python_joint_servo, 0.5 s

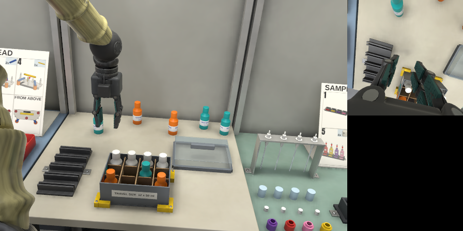R joints 140 -3 -32 106 32 -45 -25, 684 -464 146, -1 0 -100, -38 -93 0, 42. Torso joints 593. Camera -192 -316 639, 81 -34 -47, -35 -93 7
arm.servo_j([2.440, -0.058, -0.553, 1.843, 0.559, -0.784, -0.444])
arm.gripper.move(0.042)
torso.move(0.593)

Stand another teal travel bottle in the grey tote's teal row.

arm.servo_j([2.281, -0.053, -0.548, 1.530, 0.562, -0.925, -0.321])
